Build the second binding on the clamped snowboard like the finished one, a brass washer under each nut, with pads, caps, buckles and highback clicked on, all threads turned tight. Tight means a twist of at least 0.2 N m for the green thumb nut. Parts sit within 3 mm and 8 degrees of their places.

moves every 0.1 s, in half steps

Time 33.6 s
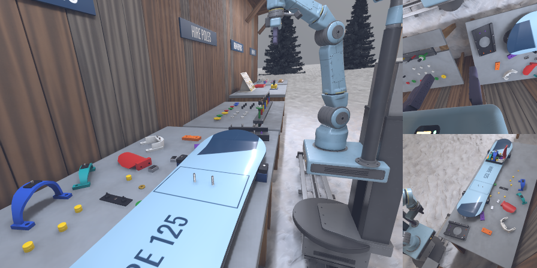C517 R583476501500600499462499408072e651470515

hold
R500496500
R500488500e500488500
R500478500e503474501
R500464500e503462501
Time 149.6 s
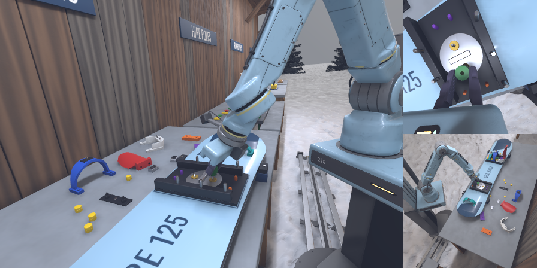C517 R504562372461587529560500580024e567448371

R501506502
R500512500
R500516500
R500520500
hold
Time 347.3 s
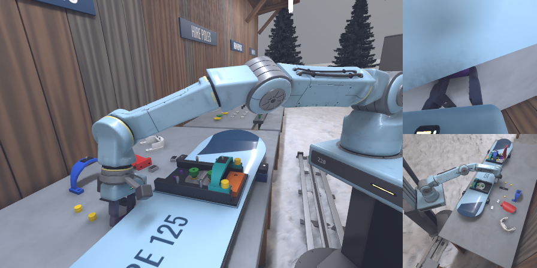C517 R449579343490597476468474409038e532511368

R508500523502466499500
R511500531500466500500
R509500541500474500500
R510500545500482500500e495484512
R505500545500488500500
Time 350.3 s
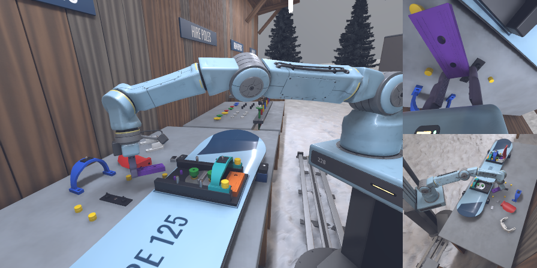C517 R449570376503599490546490412038e528506385

R508550473524464505500
R504550486514480504500
R502540495505492502500
R501530502
R499524503
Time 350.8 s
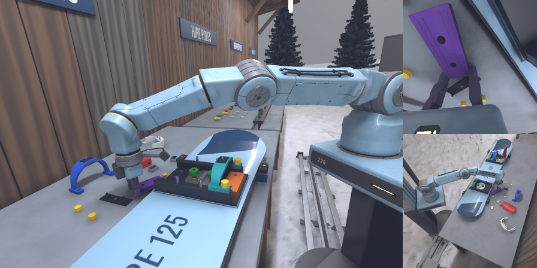C517 R450581373501600502561501421038e529511378

R500512500
hold
hold
R500502500500500500510
R500502500500500500507
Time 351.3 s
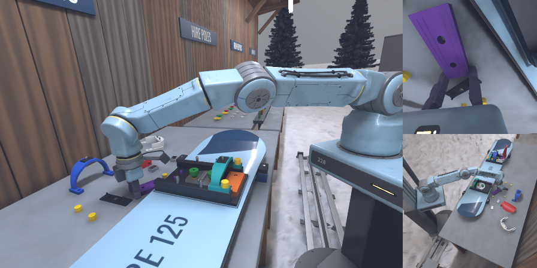C517 R450582373501600502561501421041e529512378

hold
hold
R501496497
R502488496
R502480496
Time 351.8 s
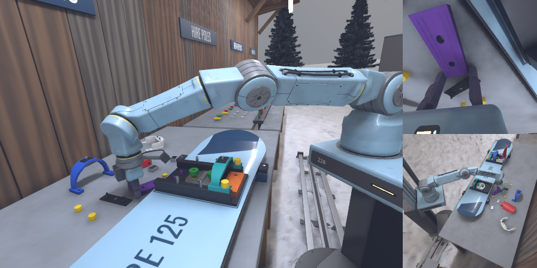C517 R450581372501600502561501421045e529511378

R501476497
R500480500
hold
R500498500
hold
hold
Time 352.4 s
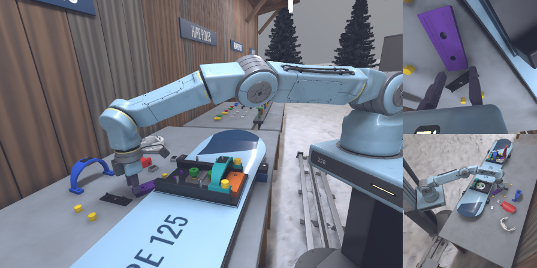C517 R450578372501600502561501421045e529509378

R517480513507500492504
R535466526512500484500
R539476528512500484500e509474483
R533500522510500485500
R519508512506500490500
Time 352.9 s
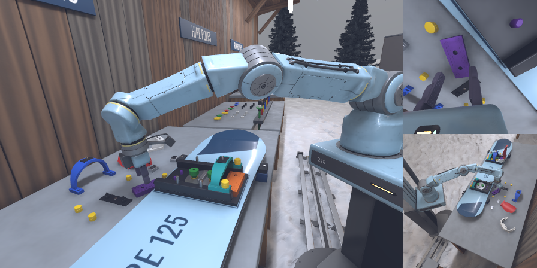C517 R458574377512599510561500421049e531504375

hold
R501500502
hold
R500504500
R501518502501502502500
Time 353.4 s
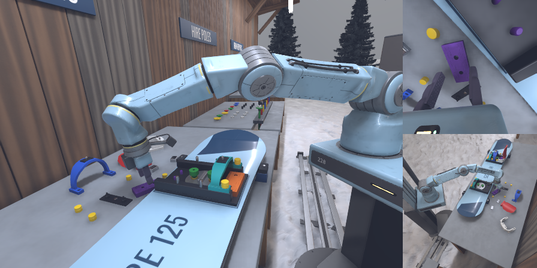C517 R458575378514599511561500421049e531504375

R502534503501506502500
R502534503
R501524506
R500512504
hold
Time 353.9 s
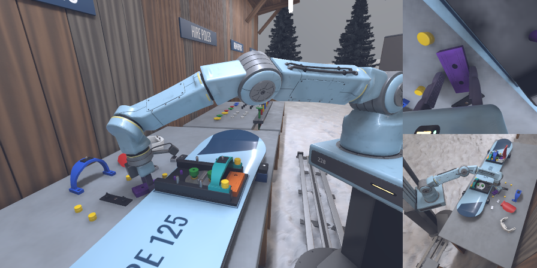C517 R459581379513599511559501419049e530507375

hold
R500498500500500500481
hold
hold
hold
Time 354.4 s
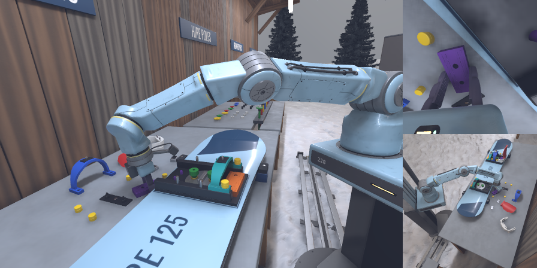C517 R459581379513599511559501419039e530507375

hold
hold
hold
hold
R503470498500498500500
R508438498500496500500
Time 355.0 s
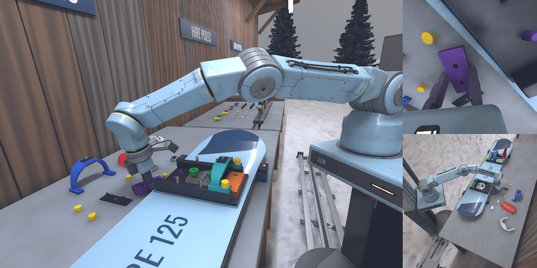C517 R459577379513599511560501420038e531505375

R521420497500486500500
R536422495502476499500
R557428491502464499500
R573440491500456500500
R581462489501450497500e566402470
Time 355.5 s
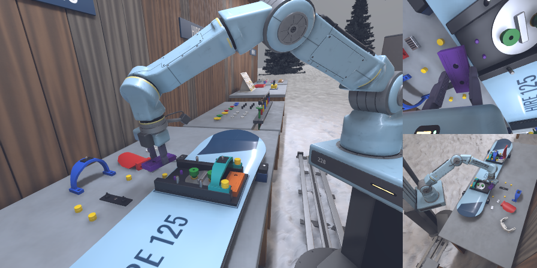C517 R473558377509599514581501441038e542480369

R583486488501448497500e562420472
R560518491502462499500
R533542497502480499500
R509540500
R502518499500498500500
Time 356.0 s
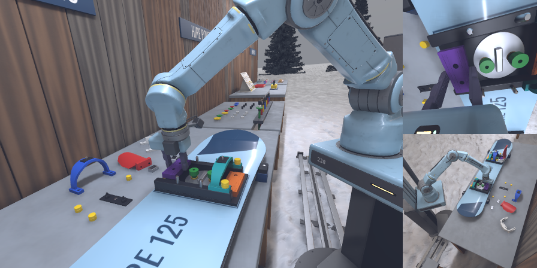C517 R483564376507598517592500462038e550470364

hold
hold
R498504501500502500500
R498506504498502501500
R498510504
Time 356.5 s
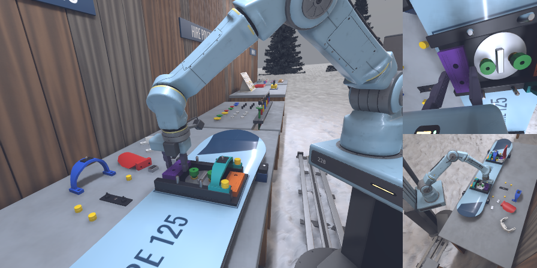C517 R483565376507598516592500461038e549471364

R499514503
R500520500
R500522500
R500514500
R500504500
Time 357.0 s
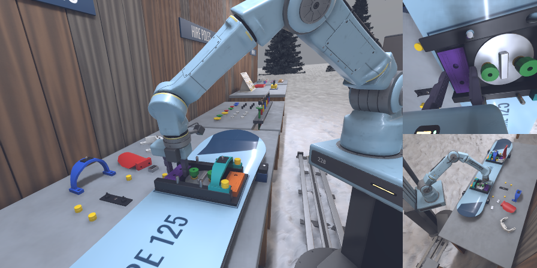C517 R483568376506598516592500461038e548472364

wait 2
R501512502
R499520503
R499526503
R499532503
R499532503
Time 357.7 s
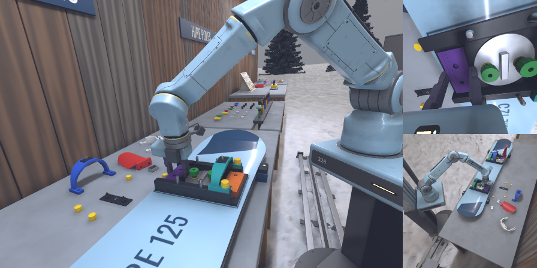C517 R483569376506598516592501461038e548473364

R499530503
R499522503
R499510503
R498502501
R498494501
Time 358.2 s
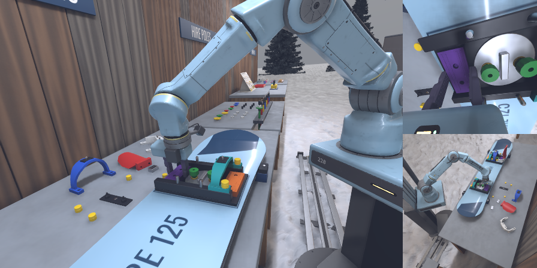C517 R483569376506598516592501461038e548472364

hold
R498492501
hold
hold
R498492501499500498510
R498492501499500498507
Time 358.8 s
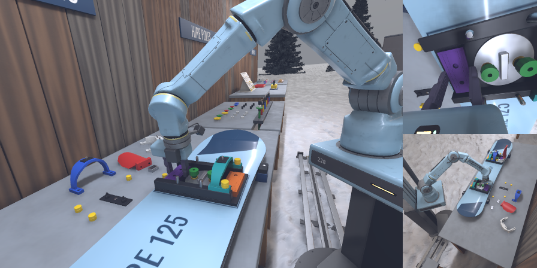C517 R483568376507598516592500462043e548472364

hold
hold
R498492501
R499482498501502502500
R500480496
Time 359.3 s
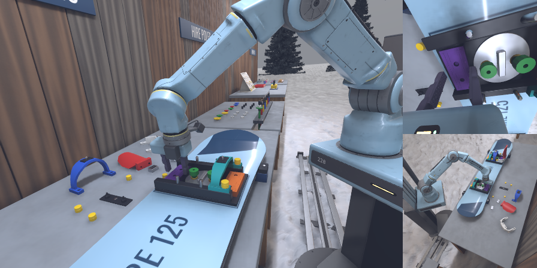C517 R483566376507598516592500461046e549471365

R500488496
hold
hold
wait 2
R498470505500498500500
R495442516501494502492
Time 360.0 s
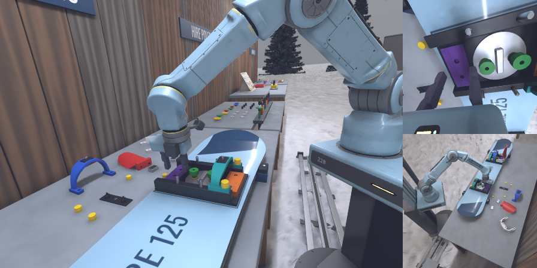C517 R483563376507598516592500461046e550469365

R486438545504488502500e510472522
R475456574506482503500e498484533
R468478594506476503500e486492545
R469494603506474503500e479500549
R465504605509472504500
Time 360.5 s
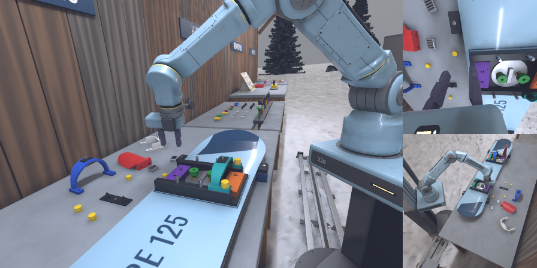C517 R477553396500598522598505479038e549465375

R465504608511472503500
R466502609511472503500
R465502608511474503500
R465504605511474503500
R467504604513474502500
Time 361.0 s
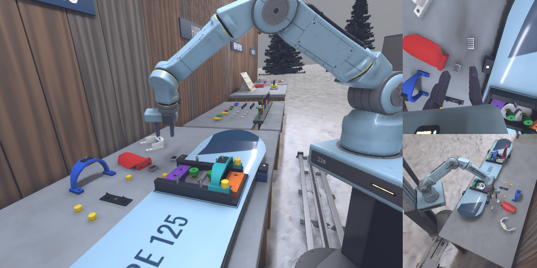C517 R467554425492595530600507505038e542468390

R465502608513474502500
R464502606513474502500e480526558
R466502609514474501500e481530559
R466502607513474499500e483534563
R466502607513474499500
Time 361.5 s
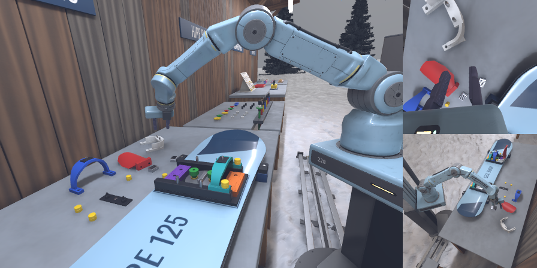C517 R458555455483591538595505530038e537476407

R465504605514474501500
R469518596513478499500
R475536574511484499500
R484550544507490501500
R493552520503494501500
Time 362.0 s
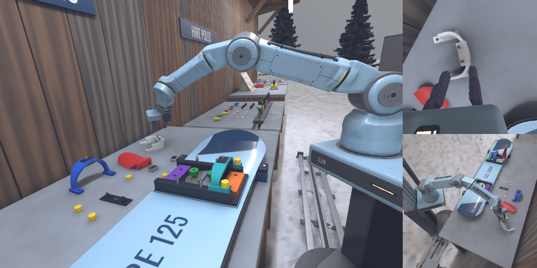C517 R451562477477587544588500547038e533489422

R498532504
R500510500
hold
hold
R492514514502500499500
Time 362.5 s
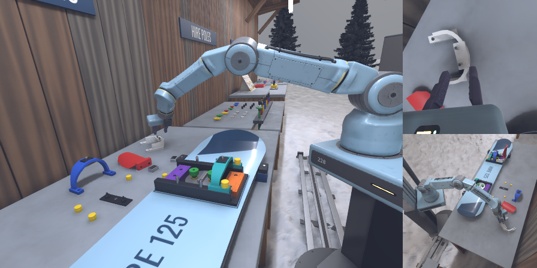C517 R450566477476587544588500548038e532492423

R484526528
R483538530
R486538524500498500500
R488534516
R490526510
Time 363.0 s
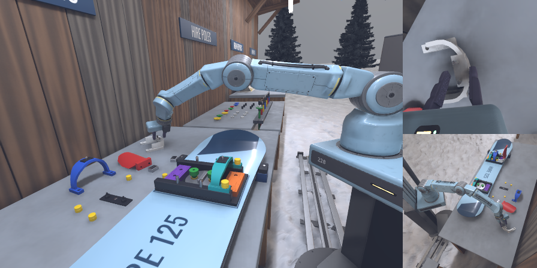C517 R447575483476587544587499549038e530505430

R494514506
hold
hold
R500498500500500500481
hold
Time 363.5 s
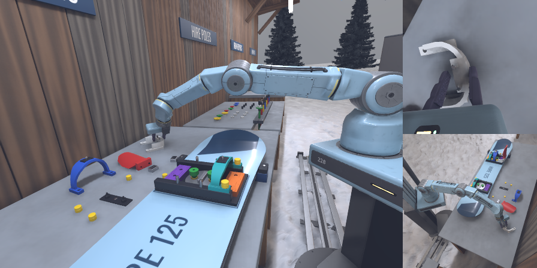C517 R446577484476587544587499549037e530508431

R500500500
hold
hold
hold
hold
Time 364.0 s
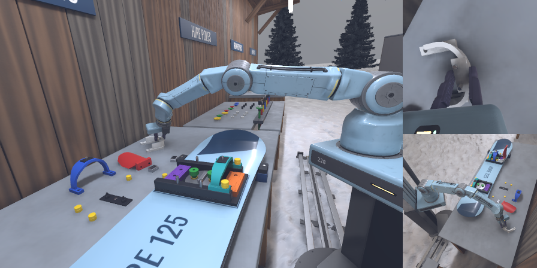C517 R446576484476587544587499549027e530508431

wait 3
R500502500
hold
hold
R502472495498504501500
R503444489496510505500
R506428474486526512500
R510440460478540517500
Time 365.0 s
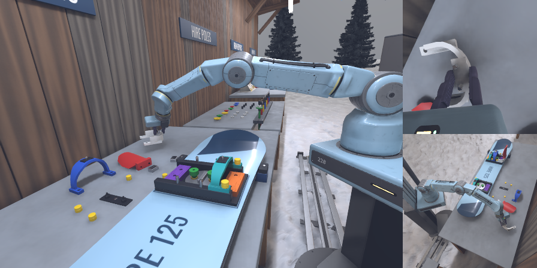C517 R447567481477588542592505540027e531500429

R510454448473550522500
R511468443472554523500
R510480444470556520500e505466465
R511486446469556518500
R511488443470558517500
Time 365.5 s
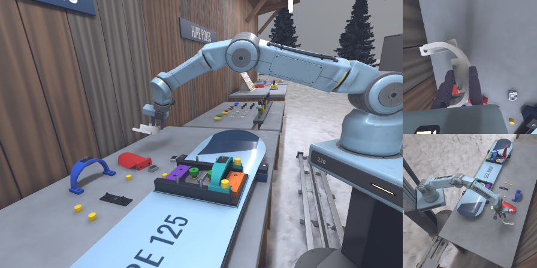C517 R449559467477593529595528486027e533488420

R512486445472558516500
R510488444471558514500
R510488444470558512500
R511488446471558510500
R512486445473558509500
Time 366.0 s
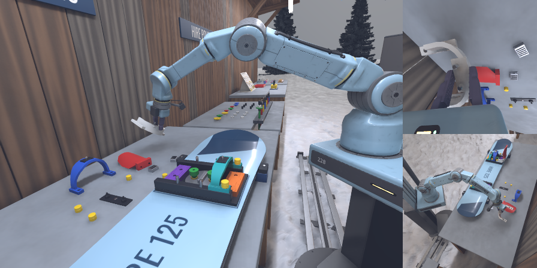C517 R452556452478596516568527432027e535481412

R511486443472558507500
R512486445471560505500
R512488445470560503500
R511486443471560502500
R510486444472560500500
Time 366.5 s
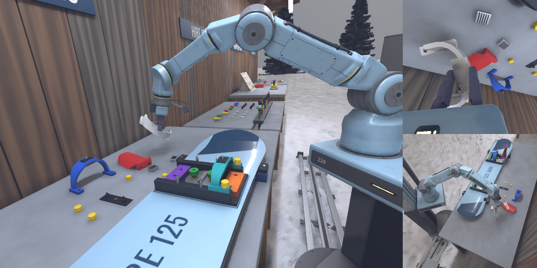C517 R455552436479598502519507402027e538475404

R510488444471560498500e506490467
R511486446470560496500e508490466
R511484443472560495500
R511486443471560493500
R511488443472558491500
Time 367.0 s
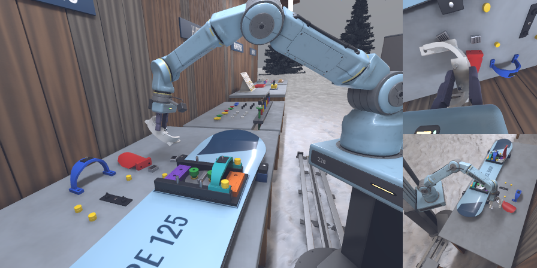C517 R458548421479597488462481409027e540472395

R511486446473558490500
R510486444472558488500
R511486446472558486500
R511486446471560485500
R511486446472558484500
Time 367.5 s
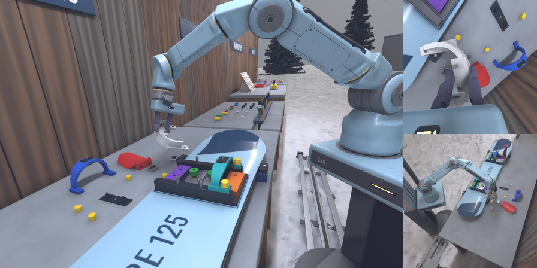C517 R461545406480595474419470450027e542469388

R511486443473558481500
R512486445473556481500e510498465
R511486443472556479500
R511494446473554476500
R510502448474554474500
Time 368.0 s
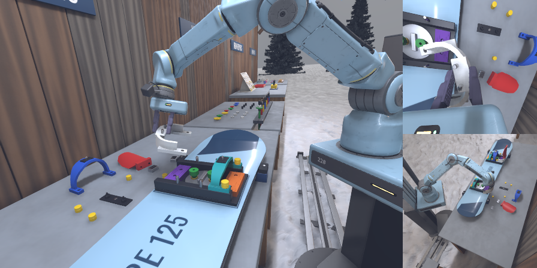C517 R464541390481590461402482507027e545469379

R510520453477548476500
R507536459480538481500
R504548475486524487500
R503550489494512494500
R502532496
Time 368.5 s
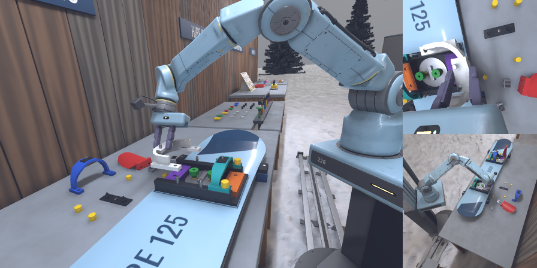C517 R466551382481587454407500537027e543474374

hold
hold
hold
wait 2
R500506500499498498500
R501514497
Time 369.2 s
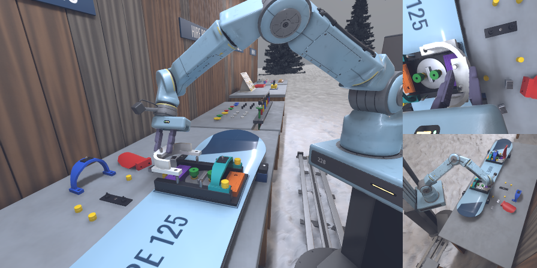C517 R466553381482587454407500537027e543475373

R501518497499498498500
R502518499
R501522502
R500524500
R500516500
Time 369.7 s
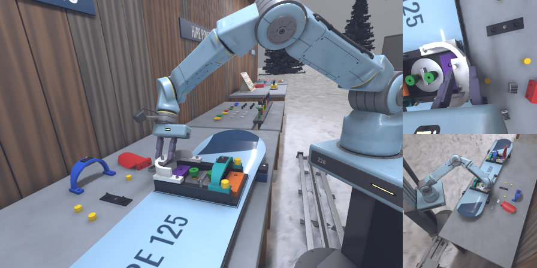C517 R466559381483587453407501536027e541477374

hold
hold
R500504500500500500510
R500504500500500500506
R500504500
hold
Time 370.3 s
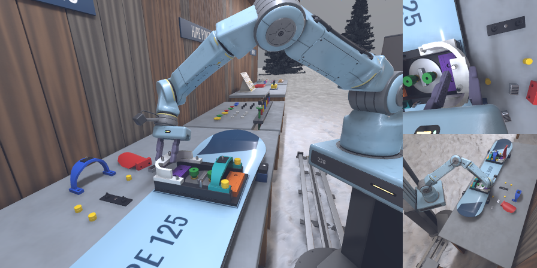C517 R466559381483587453407501536033e541478374

hold
hold
R500492504e501500497
R499480510
R502468515
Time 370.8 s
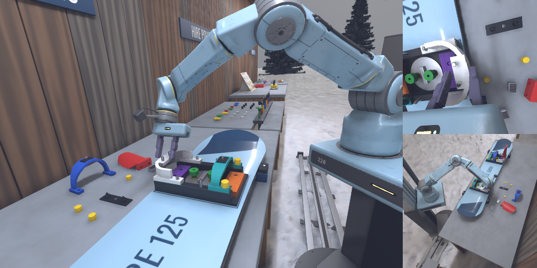C517 R466556382483587453407501536034e541477374

R505460520
R505468518
R503484510
hold
R500500500
hold
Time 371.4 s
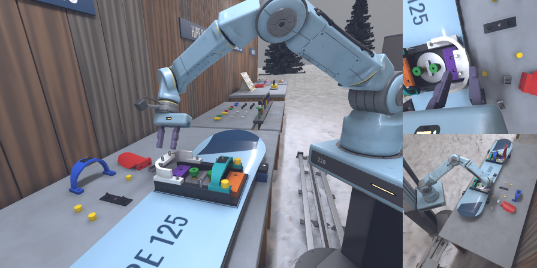C517 R467551385483587453407501536034e543473376

R496486500503496501500
R489464504508490507500
R475462509519478512493
R460482511531464519500
R451508514539454524500
